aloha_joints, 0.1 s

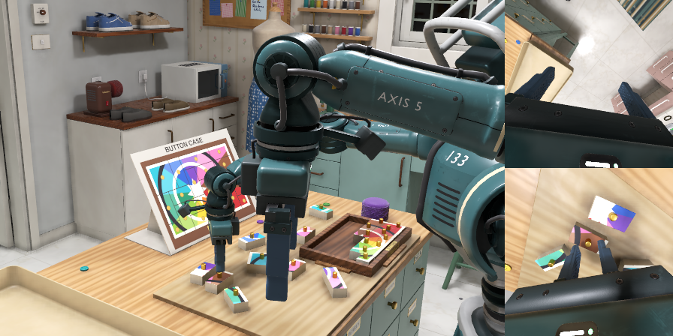R joints 87 29 -109 63 -83 71 16, 577 -225 936, 0 0 -100, 29 -96 0, 31. L joints -4 122 19 91 123 -101 11, 372 451 1290, 0 0 -100, 0 100 0, 110. Torso joints 487. Base. Camera 328 1016 1569, 13 -95 -30, -99 -15 2
[-0.073, 2.131, 0.323, 1.583, 2.144, -1.764, 0.185, 1.00, 1.516, 0.512, -1.894, 1.107, -1.454, 1.237, 0.287, 0.28, 0.487, 0.000, 0.000, 0.000]

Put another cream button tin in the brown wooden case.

[-0.074, 2.131, 0.324, 1.583, 2.144, -1.764, 0.185, 1.00, 1.492, 0.505, -1.897, 1.092, -1.462, 1.216, 0.283, 0.28, 0.487, 0.000, 0.000, 0.000]
